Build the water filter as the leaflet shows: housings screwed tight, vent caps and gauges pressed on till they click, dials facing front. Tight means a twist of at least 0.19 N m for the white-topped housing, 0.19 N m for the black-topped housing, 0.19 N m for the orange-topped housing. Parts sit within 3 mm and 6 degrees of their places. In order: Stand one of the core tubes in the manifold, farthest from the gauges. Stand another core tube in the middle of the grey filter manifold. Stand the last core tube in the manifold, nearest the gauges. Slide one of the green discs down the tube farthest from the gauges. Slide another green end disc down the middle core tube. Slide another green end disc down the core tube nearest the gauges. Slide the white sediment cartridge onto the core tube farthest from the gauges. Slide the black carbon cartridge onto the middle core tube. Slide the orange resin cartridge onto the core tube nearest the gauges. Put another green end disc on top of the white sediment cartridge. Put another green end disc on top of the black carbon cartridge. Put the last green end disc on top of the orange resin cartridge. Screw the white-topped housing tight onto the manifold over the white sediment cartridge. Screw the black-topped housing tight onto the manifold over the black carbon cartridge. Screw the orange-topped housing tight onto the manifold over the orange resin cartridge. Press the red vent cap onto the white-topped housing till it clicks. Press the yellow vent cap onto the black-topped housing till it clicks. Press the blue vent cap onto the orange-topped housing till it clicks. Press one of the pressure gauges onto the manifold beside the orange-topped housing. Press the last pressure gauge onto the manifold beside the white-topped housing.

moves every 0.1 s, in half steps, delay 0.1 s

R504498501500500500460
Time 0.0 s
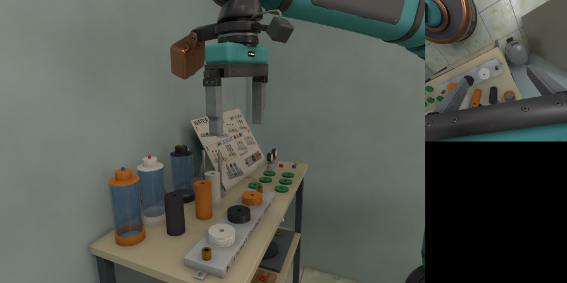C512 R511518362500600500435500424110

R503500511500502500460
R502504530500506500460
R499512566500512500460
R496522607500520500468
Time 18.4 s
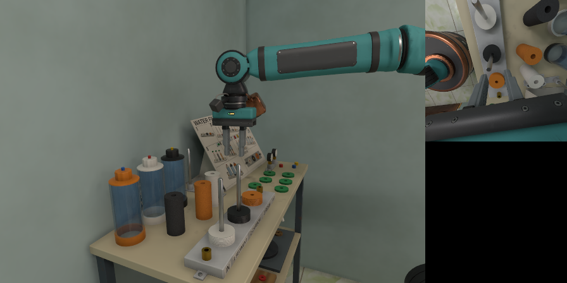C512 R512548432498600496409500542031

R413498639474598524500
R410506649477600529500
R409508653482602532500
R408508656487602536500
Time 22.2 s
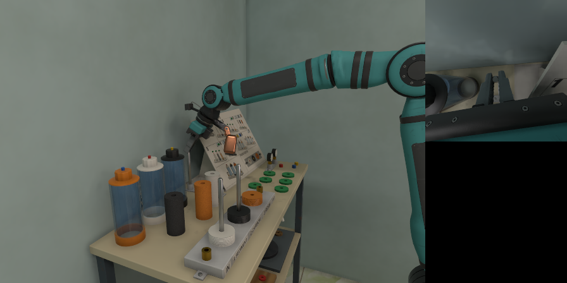C512 R473562496449584518533500594011

R533428480
R561442464500498500500
R595462440500496500500
R620476425500494500500
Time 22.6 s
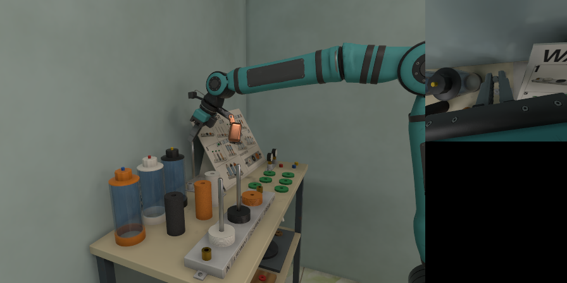C512 R479551492449584518533500594011

R634486414500492500500
R637488409500490500500
R635488404500486500500
R630486397498482499500
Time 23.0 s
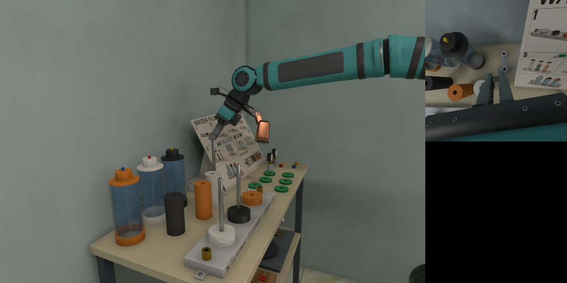C512 R500549479447584516529500596011

R621484392498478499500
R611482391499476498500
R593490402501476498500
R572500419501480498500
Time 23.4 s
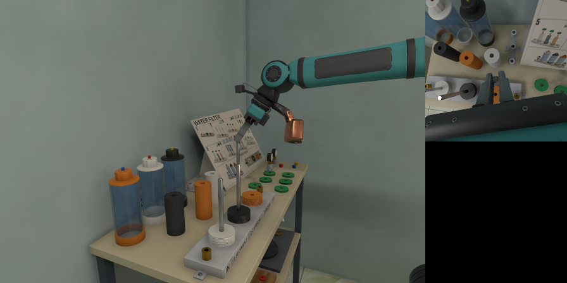C512 R519546462446584509517500599011

R547514447500486500500
R526522468
R513518485498496499500
R506512493
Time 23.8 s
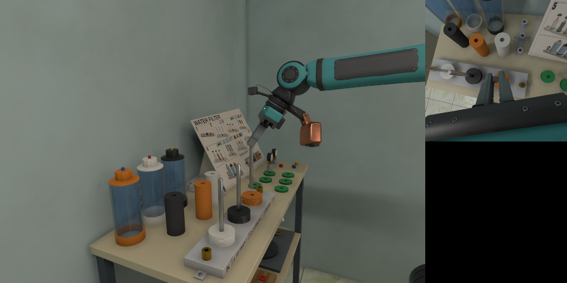C512 R527549453446584505510500600011

hold
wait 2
R500498500
R498500501
R498502501
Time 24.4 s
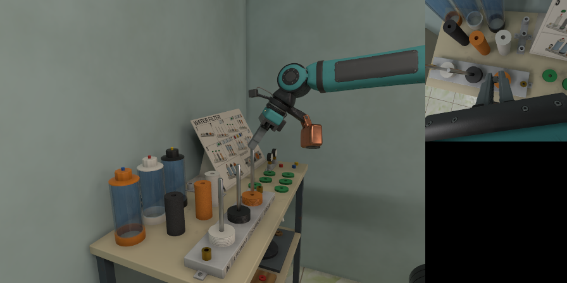C512 R527550453446584505509501600011

R500506500
R501512498
R502520499
R502528499
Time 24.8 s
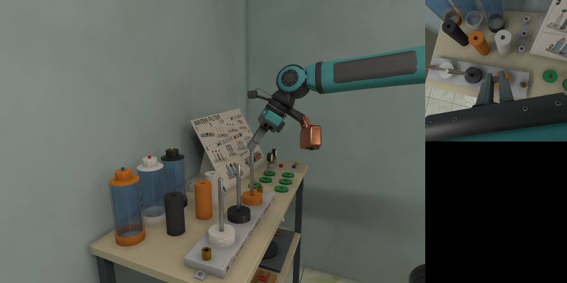C512 R527552453446584505509500600011

R502534499
R502534499
R501530498
hold
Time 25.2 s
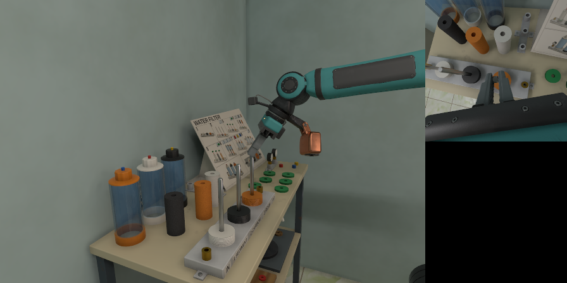C512 R527556453446584505509500600011

hold
hold
hold
R502498501500500500517
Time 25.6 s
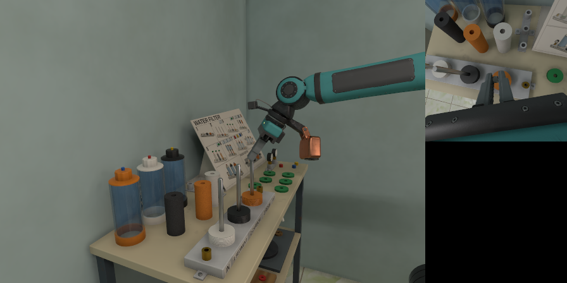C512 R527559453446584505509500600011

hold
hold
hold
R501496498
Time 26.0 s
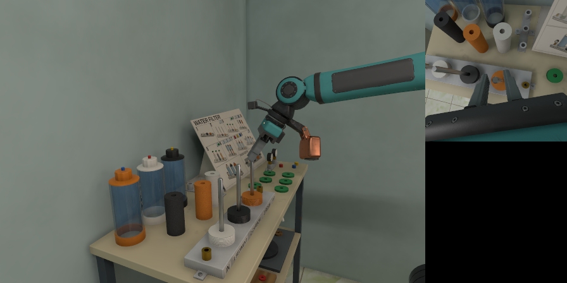C512 R527559453446584505509500600028

R501480498
R502460499
R509442505500496500500
R518438516501492498535
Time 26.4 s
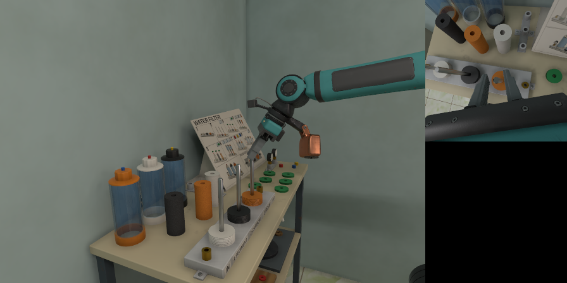C512 R527556453446584504509501600028

R539464538501484496500
R560504559500476494500
R579548579500468492500
R589580589501464490500
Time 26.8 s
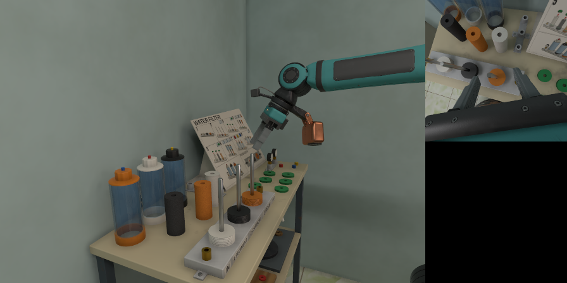C512 R532550458448585501502500600063

R593598594501462490500
R596608597503462488500
R596612597503464488500
R592614592503466488500
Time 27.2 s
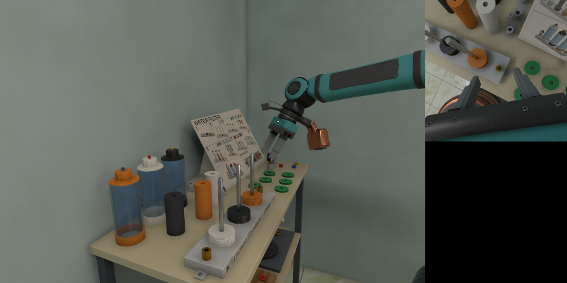C512 R548567475454588489478500598063

R576618575503472490500
R557616554502478492500
R535598529
R519572514
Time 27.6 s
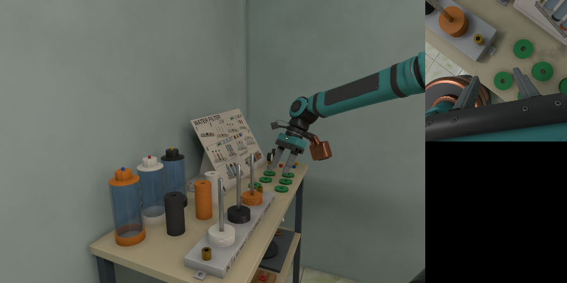C512 R559585487460590483463501593063

R509540505
hold
R502506499
hold
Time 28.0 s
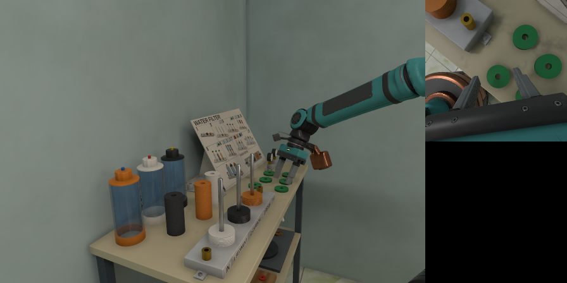C512 R561593488461590483461501592063

hold
hold
R500514500
R498530499
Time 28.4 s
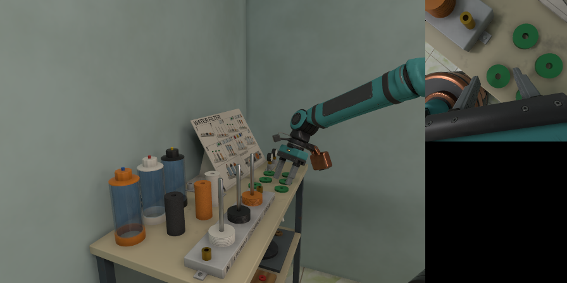C512 R561593488461591483462500592063

R498542499
R499540498
R501528498
R501514498502500501460
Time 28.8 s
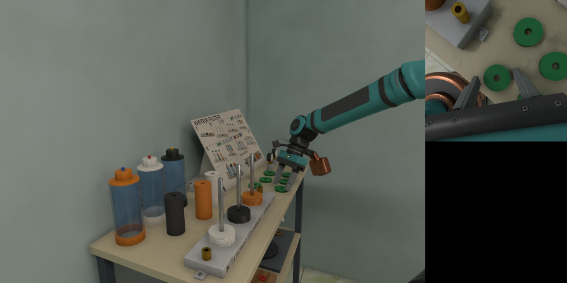C512 R560599488461591483461501592063

R500504500502500501460
R501500498500500500460
R501498498500500500490
R501496498500500500490
R501482498500500500490
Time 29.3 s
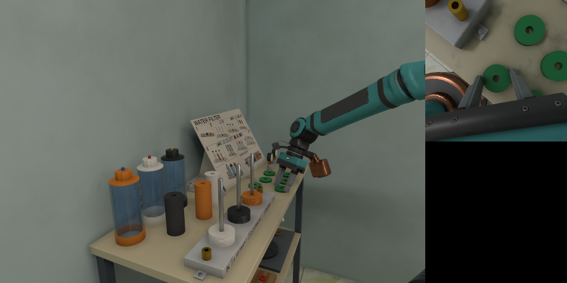C512 R560601488461591484462500592050

R500460494
R494424477
R488396455
R482382426
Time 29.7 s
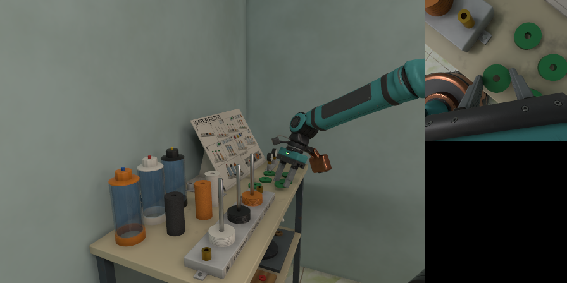C512 R560593487461591483462500592050

R475384401500498500500
R470392383
R466400373
R464406368
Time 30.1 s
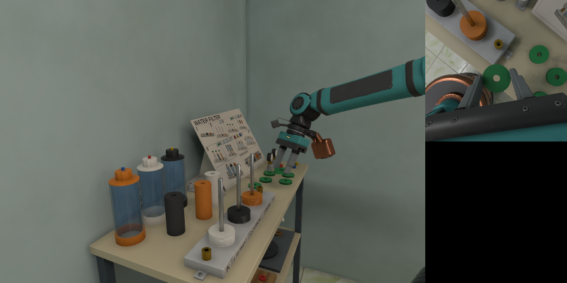C512 R555573469462591484461500592050

R458410367
R450416366
R441422368
R428430368
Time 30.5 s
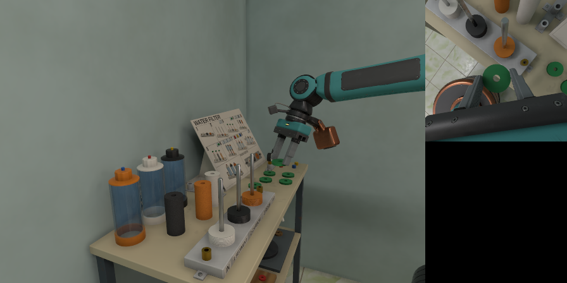C512 R548561450462591484461500592050

R417438371
R405448376498496501500
R395458382
R385468387
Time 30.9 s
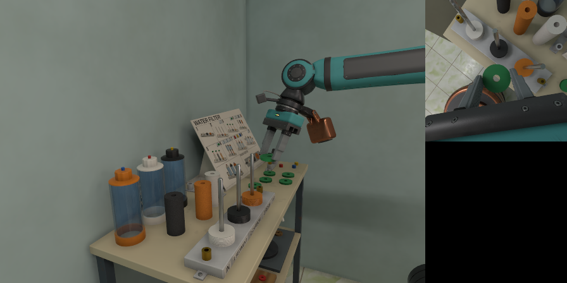C512 R535551430462591484461500592050

R378474391
R375480394
R379484400
R394494413
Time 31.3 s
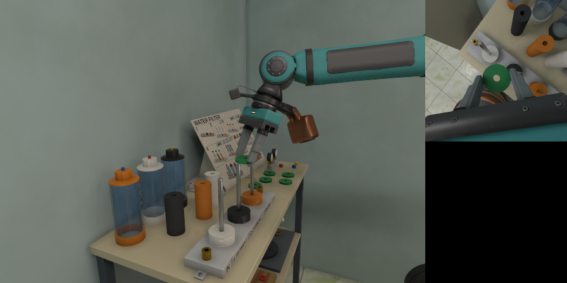C512 R516547412462591484460500592050

R416504430499498502500
R445518453
R470526474
R486522490
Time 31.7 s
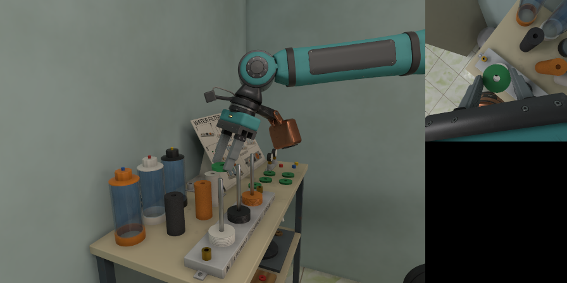C512 R503548402462591483460500592050

hold
hold
hold
hold
R504502501
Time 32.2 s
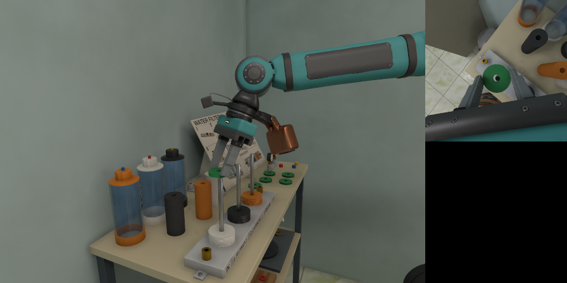C512 R501551401462591483460500591050

R504506501
R504516501
R502524499
R502542499
